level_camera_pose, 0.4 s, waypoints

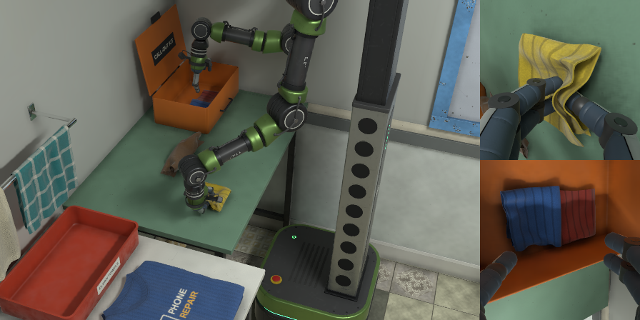R -139 1214 2131, 7 89 44, 31 -44 84, 89, tips 0 -54 146, 12 53 146, -12 53 147. L -98 1372 1581, 24 71 66, -24 71 -67, 0, tips 0 8 147, 12 -6 148, -12 -6 147. Base. Camera 1401, 1 60 80, 100 -1 0
R465804783507589544531456584089t500500500i500500500m500500500 L475843645524571566476571433000t500500500i500500500m500500500 B500500500

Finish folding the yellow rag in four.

R465804783507589544531456584090t500499500 L476840646524572565475569432000t500475486i500519490m500519490
